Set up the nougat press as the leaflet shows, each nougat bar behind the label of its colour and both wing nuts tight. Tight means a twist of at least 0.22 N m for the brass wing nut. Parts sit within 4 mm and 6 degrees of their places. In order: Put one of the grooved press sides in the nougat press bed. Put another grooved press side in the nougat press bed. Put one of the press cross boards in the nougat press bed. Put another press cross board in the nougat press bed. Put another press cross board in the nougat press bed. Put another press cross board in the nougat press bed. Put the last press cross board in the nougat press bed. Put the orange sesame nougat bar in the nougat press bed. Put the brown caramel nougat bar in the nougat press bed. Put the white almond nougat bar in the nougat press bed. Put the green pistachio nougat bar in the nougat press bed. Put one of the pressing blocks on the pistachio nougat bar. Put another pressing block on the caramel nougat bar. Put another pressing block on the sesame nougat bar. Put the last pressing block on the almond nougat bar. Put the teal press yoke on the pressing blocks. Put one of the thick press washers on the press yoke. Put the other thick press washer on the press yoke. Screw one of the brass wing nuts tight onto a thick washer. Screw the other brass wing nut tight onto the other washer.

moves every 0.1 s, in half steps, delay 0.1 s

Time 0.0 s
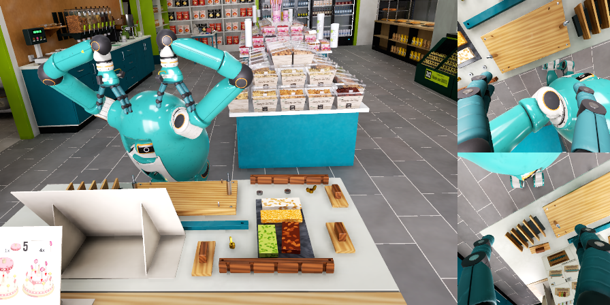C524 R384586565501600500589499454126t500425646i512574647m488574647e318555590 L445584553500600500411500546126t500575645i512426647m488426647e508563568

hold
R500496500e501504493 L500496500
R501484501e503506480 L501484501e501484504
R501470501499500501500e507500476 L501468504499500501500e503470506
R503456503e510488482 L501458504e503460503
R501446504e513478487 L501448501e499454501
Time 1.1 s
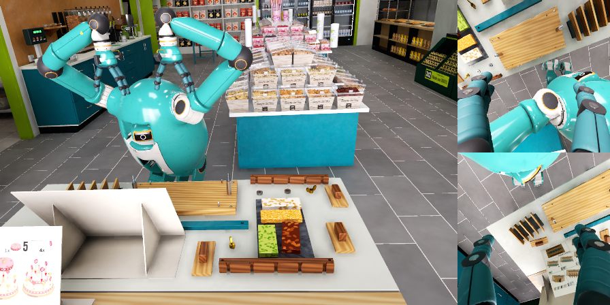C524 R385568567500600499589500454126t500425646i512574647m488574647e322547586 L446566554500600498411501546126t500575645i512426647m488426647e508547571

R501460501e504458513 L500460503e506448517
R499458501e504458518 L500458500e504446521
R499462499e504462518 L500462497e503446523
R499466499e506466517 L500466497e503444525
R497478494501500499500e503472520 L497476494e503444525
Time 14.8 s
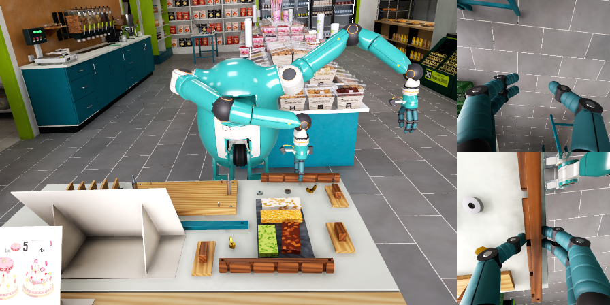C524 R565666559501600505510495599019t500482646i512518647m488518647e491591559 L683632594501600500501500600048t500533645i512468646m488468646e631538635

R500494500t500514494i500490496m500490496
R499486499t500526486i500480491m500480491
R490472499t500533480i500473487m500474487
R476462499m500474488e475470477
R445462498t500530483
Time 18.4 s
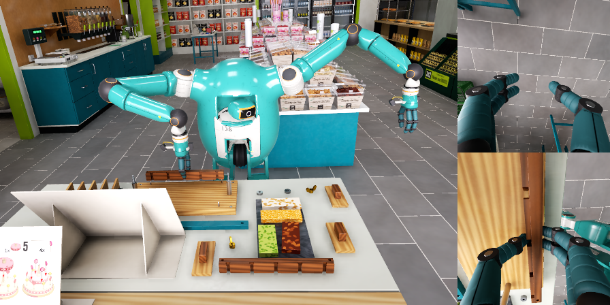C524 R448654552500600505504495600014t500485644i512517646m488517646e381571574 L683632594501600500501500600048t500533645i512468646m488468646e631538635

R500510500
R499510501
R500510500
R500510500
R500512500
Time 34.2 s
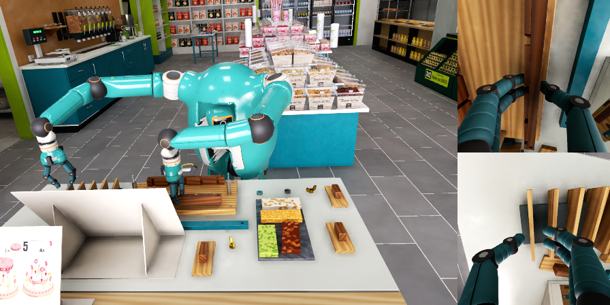C524 R332651536509600501599491512029t500477645i512522647m488523647e356574602 L445657511500600508495508400016t500515644i512482646m488482646e519591499

L500510500
L500510500
L500508500
L500504500
hold
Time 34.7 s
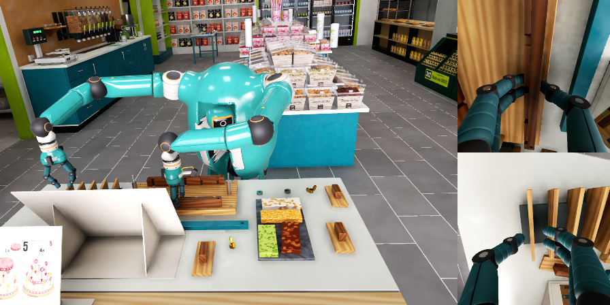C524 R332651536509600501599491512029t500477645i512522647m488523647e356574602 L445660511500600508495508400016t500515644i512482646m488482646e519593499

hold
R499512496t500505500i500494500m500495500 Lt500483493i500516494m500515495
R497524494499502499500 L500500500t500498500i500502500m500502500
R497532497t500505500i500494499m500495500e501512487 Lt500501500i500499500m500499500
R499534499t500505500i500494499m500495500e501510490 L500496500t500502500i500498500m500498500
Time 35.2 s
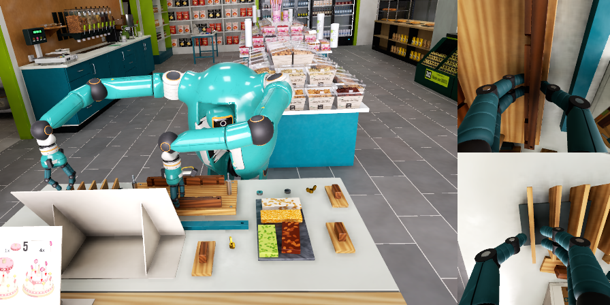C524 R332653535509600500599491511022t500480645i512518647m488520647e356576600 L445659511500600508495508400018t500516645i512481646m488481646e519593499

R499528499500500500500t500505500i500495500m500495500 L500478500t500503499i500497499m500497499
R500522500t500505500i500496500m500495500 L501458499500504500500t500508500i500493500m500493500
R500506500t500505500i500496500m500495500 L504454496500524500500t500510500i500493500
Rt500505500i500495500m500495500 L511464494501544501500
R500502500t500505500i500495500m500495500 L518472490501554501500m500497500
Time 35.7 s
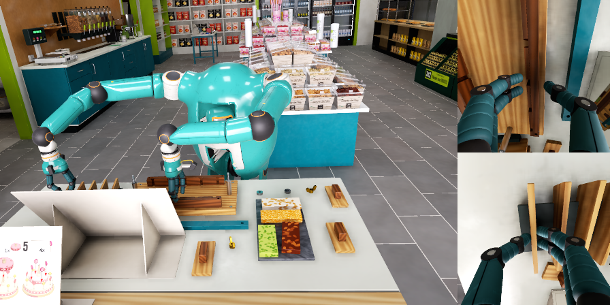C524 R331660535509600500599491511007t500488645i512511647m488512647e357578599 L446651511501600508482508402035t500527645i512474646m488474646e520589498

Rt500501500i500499500m500499500 L523476486500558503500
Rt500512494i500490496m500491496 L524478487500558503500
R500500500t500524486i500481490m500481490 L526478486500558503500
R500496500t500532479i500474485m500474486 L527480485499558501500
R500486500t500530480 L527482485499558501500
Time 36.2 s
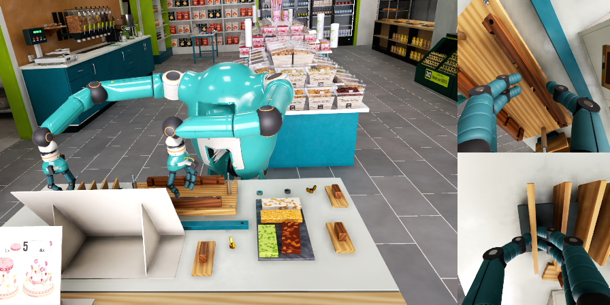C524 R331660535509600500599491511002t500491645i512509646m488510646e357578599 L453645507501600507434506425040t500529645i512472646m488472646e525584496

R501466499t500530480 L528482486500558503500
R506448497 L528482486500558503500
R524436485500502500500i500474486 L530484485497558503500
R547434473501504499500 L528484486497558503500
R567446462500504500500 L530484485497558503500
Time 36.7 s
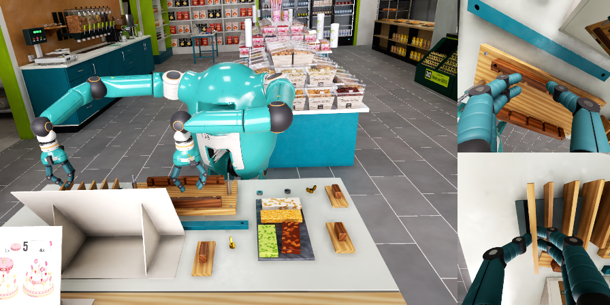C524 R335648533509600500599491510001t500491644i512509646m488510646e357573600 L460640503502600503404502472040t500529645i512472646m488472646e533581494

R579464452500504500500e509476480 L530484485497556503500
R586478448500504500500 L531484483497554503500
R588484447500504500500 L538482479499548501500
R588494449501504499500 L557474469500528500500
R589496448 L574464461500510500500
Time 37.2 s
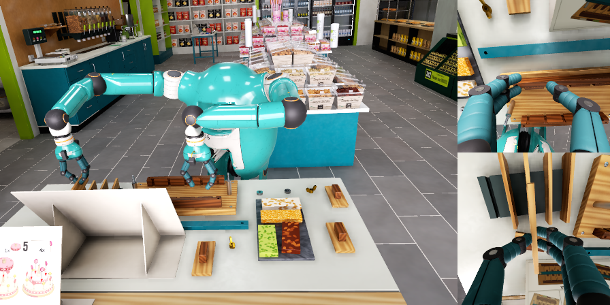C524 R358640520509600500599491506001t500491644i512509646m488510646e359569594 L470635498500600501402500520040t500529645i512472646m488472646e543578493

R591496447499504499500e520496449 L581466456
R592498448 L575476459
R591498452500504500500 L552498470
R593498455500504500500 L527516485
R595498462500504500500 L510514493500500500500
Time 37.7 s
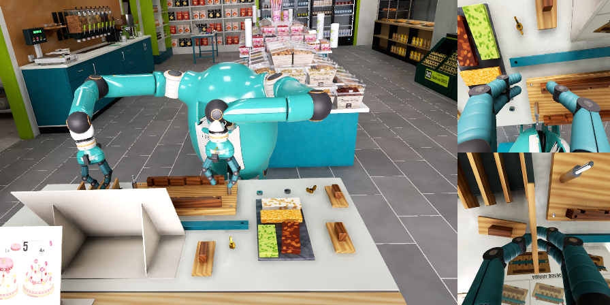C524 R383639506510600500599490502001t500491644i512509646m488510646e365569581 L488630488500600501402500522040t500529645i512472646m488472646e562574495

R598498473500504500500e528494458
R602498492497504500500e524488468
R599498512499504499500e516488482
R589498538500504500500
R578500561500504500500
